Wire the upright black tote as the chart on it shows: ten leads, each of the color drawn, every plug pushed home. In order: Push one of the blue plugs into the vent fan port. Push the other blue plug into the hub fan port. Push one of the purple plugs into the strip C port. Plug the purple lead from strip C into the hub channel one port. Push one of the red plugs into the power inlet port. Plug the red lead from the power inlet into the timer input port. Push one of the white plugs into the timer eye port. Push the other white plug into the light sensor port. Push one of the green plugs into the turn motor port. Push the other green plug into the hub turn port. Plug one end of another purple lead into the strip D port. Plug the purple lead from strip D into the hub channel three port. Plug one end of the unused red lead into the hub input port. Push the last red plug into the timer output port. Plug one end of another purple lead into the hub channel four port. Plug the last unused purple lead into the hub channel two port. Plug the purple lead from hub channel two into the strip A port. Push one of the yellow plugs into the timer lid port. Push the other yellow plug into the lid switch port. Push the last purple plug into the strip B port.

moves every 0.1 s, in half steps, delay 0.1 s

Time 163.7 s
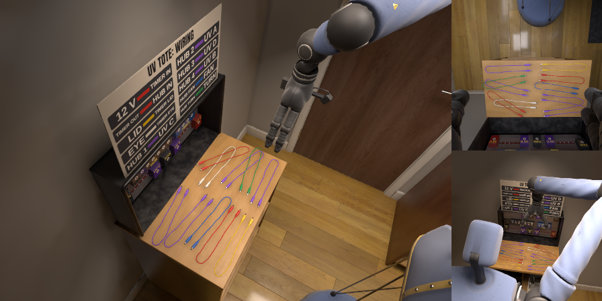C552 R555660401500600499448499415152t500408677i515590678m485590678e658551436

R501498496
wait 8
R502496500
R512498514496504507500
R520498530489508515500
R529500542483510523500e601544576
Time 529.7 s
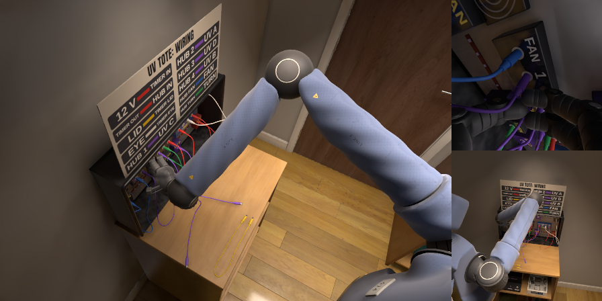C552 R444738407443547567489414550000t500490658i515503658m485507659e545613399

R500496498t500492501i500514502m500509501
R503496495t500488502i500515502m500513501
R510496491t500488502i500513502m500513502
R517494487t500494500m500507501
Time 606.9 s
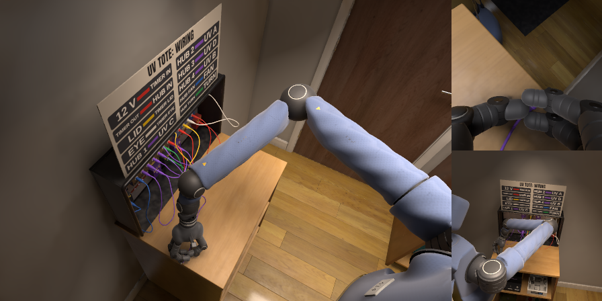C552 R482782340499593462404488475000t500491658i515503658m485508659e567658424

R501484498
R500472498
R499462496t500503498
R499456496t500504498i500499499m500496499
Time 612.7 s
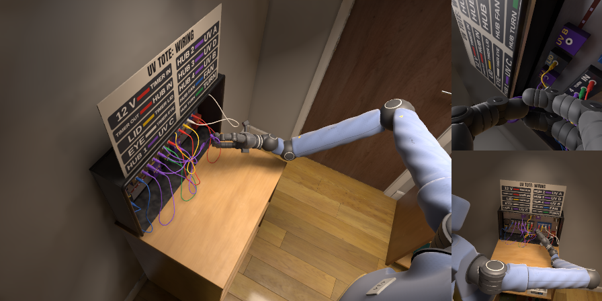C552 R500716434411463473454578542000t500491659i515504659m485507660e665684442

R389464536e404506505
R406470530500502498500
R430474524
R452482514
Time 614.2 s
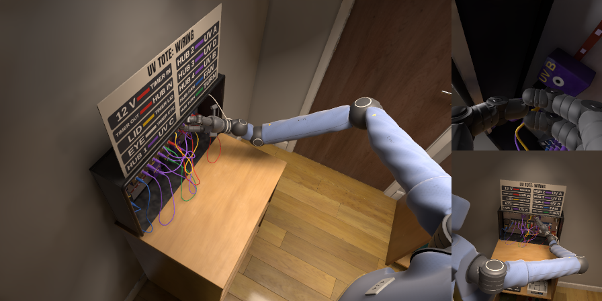C552 R470708445411463474455578543000t500491659i515504659m485507660e640685444

R496500501498500499500
R495500503496500499500
R494498501
R492496500
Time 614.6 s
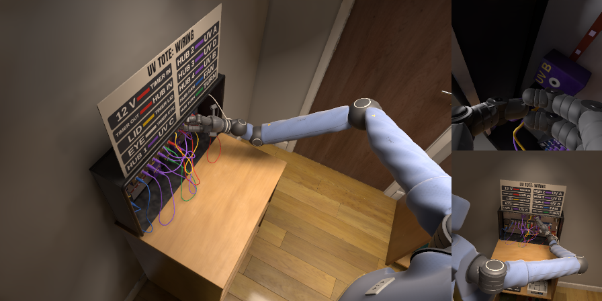C552 R469709446411463475455579541000t500491659i515504659m485507660e639685443

R492494500
R492496502
R494496501
R494496501
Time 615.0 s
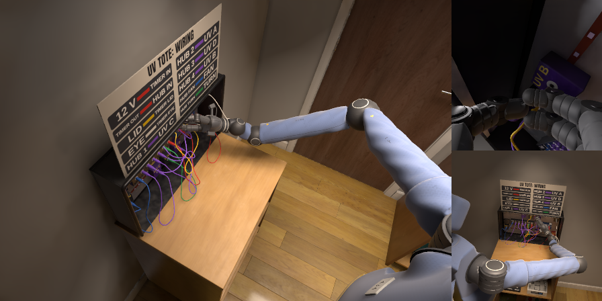C552 R467709447411463475455579541000t500491659i515504659m485507660e638686443

R492496502
R501498496
hold
hold
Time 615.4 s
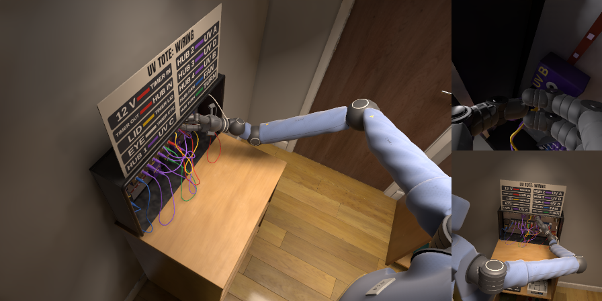C552 R467709447411463475455579541000t500490659i515504659m485507660e638686443

hold
hold
hold
R499496504500498500500
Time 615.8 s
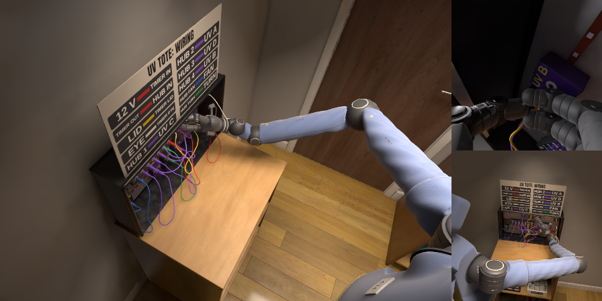C552 R467709447411463475455579541000t500490659i515504659m485507660e638686443

R499498513
R500500510
R504500507500500498500
R506502509493504496500
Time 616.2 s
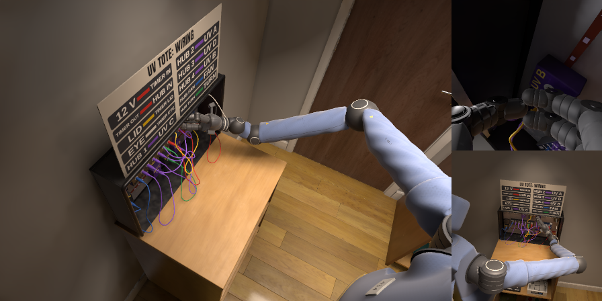C552 R467709448411463474455579540000t500490659i515504659m485506660e637687443

R509502512485506491500
R509504510481508488500
R506500509479508489500t500505497m500497498
R504500507479508489500t500506497i500499499
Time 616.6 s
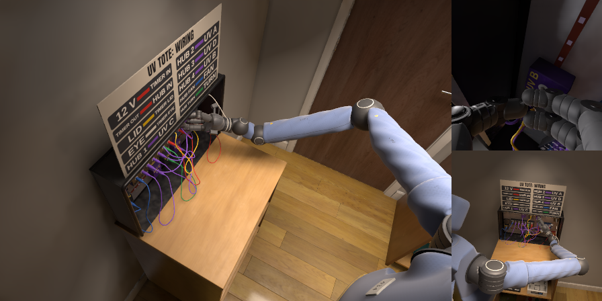C552 R469710451408466481462586533000t500490659i515504659m485507660e642686443

R503500505479508489500
R501500506477510489500
R501502506479510491500t500507496i500498499m500495497
R493500506486506493500
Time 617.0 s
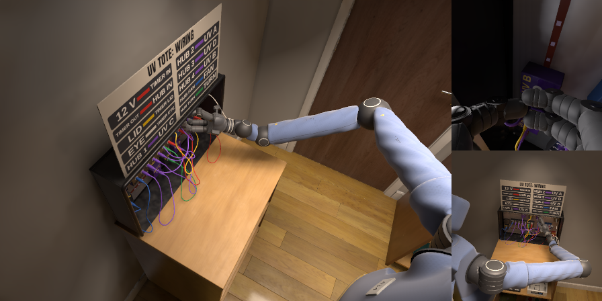C552 R470711453405471492470593520000t500490659i515503659m485507660e647685444

R485500506
R483498504t500509495i500497498m500494497e482500500
R484498502
hold
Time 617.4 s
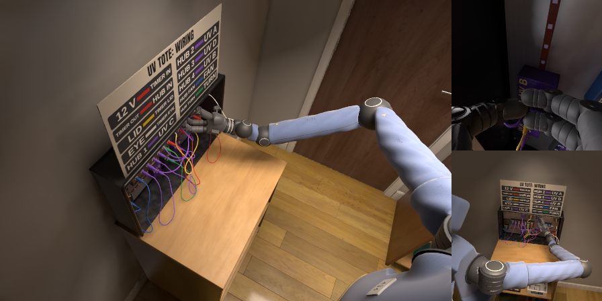C552 R469711454404472494471594516000t500489658i515502658m485507659e648684444

R486498503
Rt500511494i500497498m500493497
hold
Ri500496498m500492497
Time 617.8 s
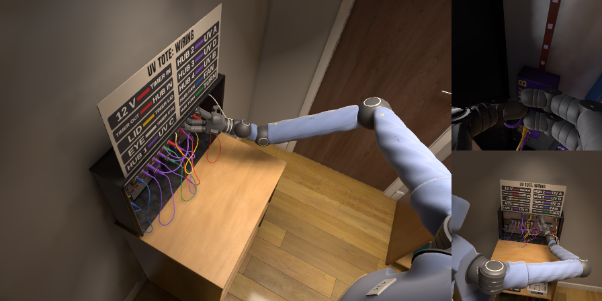C552 R468711454404472494472595516000t500489658i515502658m485507659e647684444

R494498500t500508496i500500499m500495498
R498498499t500501498i500507501m500502500
R499498496t500496500i500512502m500506501
R503498495t500495500i500511502m500507501
R509496494t500495501m500508502
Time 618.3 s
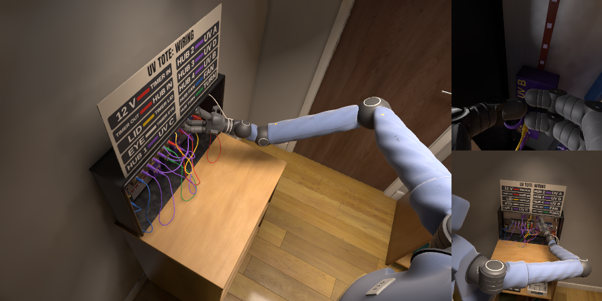C552 R468711454404472495472595516000t500489658i515507658m485508659e647684444

R516494488m500504501
R528494481t500499500m500501500
R539496476
R549498471
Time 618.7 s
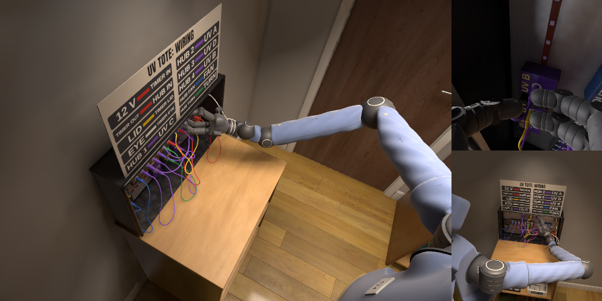C552 R473711452404472495472595516008t500484658i515514660m485515660e651683444

R550498469e543494498
R534498479
hold
hold
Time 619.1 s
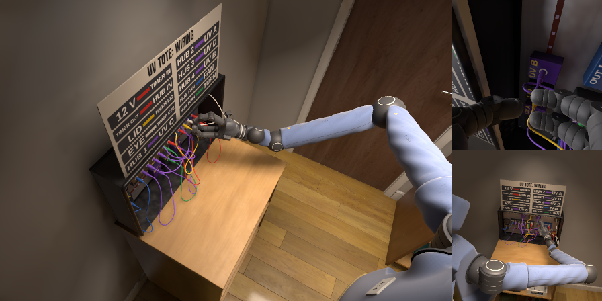C552 R482711447404472495472595516008t500484658i515514660m485515660e660682444

hold
R520502499t500497500i500504500m500503500
R546508501502504500500t500488501i500512500m500512500
R568514502503512497500t500480500i500520500m500520500
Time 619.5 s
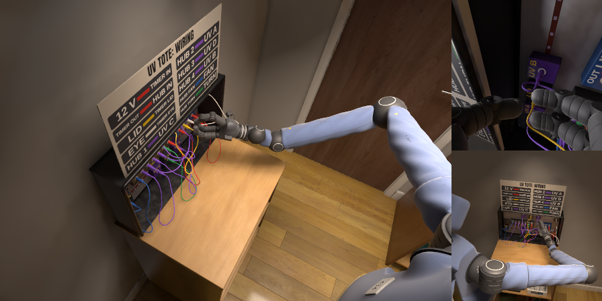C552 R484712448404473496472595517011t500483658i515516660m485516660e661682443

R584518500507520494500t500481507i500525513m500525513
R595522491509526494500t500481515i500517515m500517515e579494485
R596524480510530491500t500487515e580492482
R594526472512534489500i500505506m500505506e577500479
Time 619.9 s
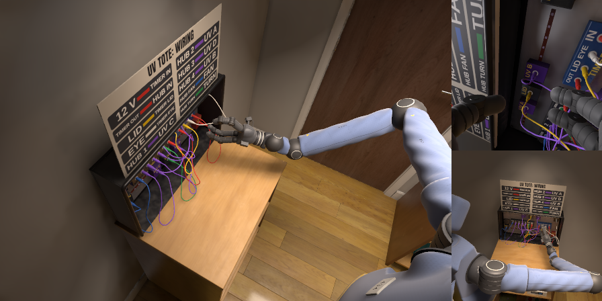C552 R503717447403477510480595525061t500458670i515542673m485542673e677681441

R595526468511534487500e572506476
R597528466509534485500e566506475
R595526466509532487500
R587524468507528488500
